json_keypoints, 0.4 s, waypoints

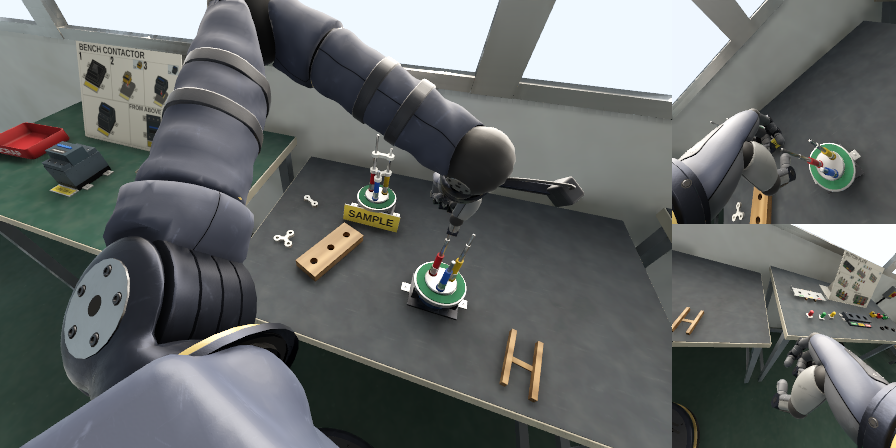R 360 -399 241, 0 26 -97, 100 0 0, 11, tips 17 28 106, 18 66 108, 6 43 74, -10 40 66, -21 39 59. L 495 194 227, 0 -1 -100, -90 -44 0, 6, tips 18 -32 106, 18 -62 108, 7 -44 74, -10 -40 66, -22 -39 60. Base. Head 50 47. Camera 102 61 606, 44 52 -73, 76 -65 0
{"right": {"points": [359.9, -430.1, 357.5, 344.3, -399.4, 241.5, 375.4, -399.3, 241.5], "thumb": [16.7, 28.5, 105.8], "index": [17.6, 65.7, 107.6], "middle": [6.3, 43.4, 74.2], "ring": [-9.8, 39.7, 65.7], "little": [-21.3, 39.0, 59.2]}, "left": {"points": [494.7, 195.0, 347.2, 483.0, 188.1, 227.3, 506.6, 199.7, 227.2], "thumb": [17.6, -31.7, 105.9], "index": [17.9, -62.4, 108.0], "middle": [6.6, -43.6, 73.6], "ring": [-10.2, -40.4, 65.6], "little": [-21.5, -38.6, 59.8]}, "base": [0.0, 0.0, 0.000], "head": [0.865, 0.818]}

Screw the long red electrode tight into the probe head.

{"right": {"points": [360.0, -430.4, 357.3, 344.5, -399.6, 241.3, 375.3, -399.5, 241.3], "thumb": [16.9, 28.6, 105.8], "index": [17.5, 66.0, 107.5], "middle": [6.3, 43.4, 74.3], "ring": [-9.8, 39.8, 65.1], "little": [-21.1, 38.9, 59.2]}, "left": {"points": [491.8, 192.9, 346.6, 488.7, 180.1, 226.6, 495.3, 205.5, 226.6], "thumb": [17.8, -30.8, 106.7], "index": [17.9, -62.2, 108.0], "middle": [6.6, -44.0, 72.9], "ring": [-10.3, -40.2, 65.8], "little": [-21.2, -38.6, 60.0]}, "base": [0.1, -0.1, 0.000]}
